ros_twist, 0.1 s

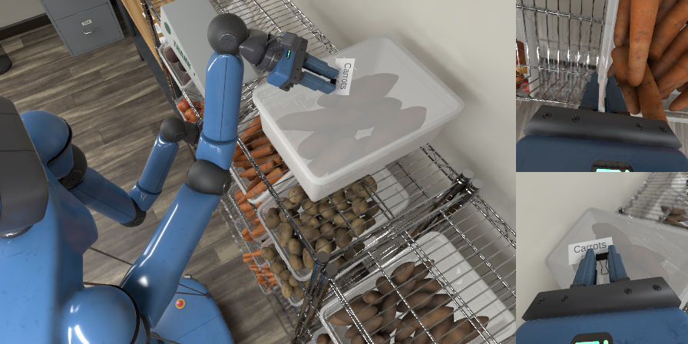R 659 -13 1671, 73 -50 -47, -66 -71 -26, 23. L 525 292 1194, 71 0 -71, -2 -100 -2, 16. Camera 278 -444 2255, 22 46 -86, 87 -48 -3

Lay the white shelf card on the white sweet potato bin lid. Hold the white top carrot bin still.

right_twist: {linear: {x: 0.107, y: 0.022, z: -0.063}, angular: {x: -0.18, y: 0.59, z: -0.26}}
right_gripper: {position: 0.017}
left_twist: {linear: {x: 0.000, y: 0.000, z: 0.000}, angular: {x: 0.00, y: 0.00, z: 0.00}}
left_gripper: {position: 0.011}
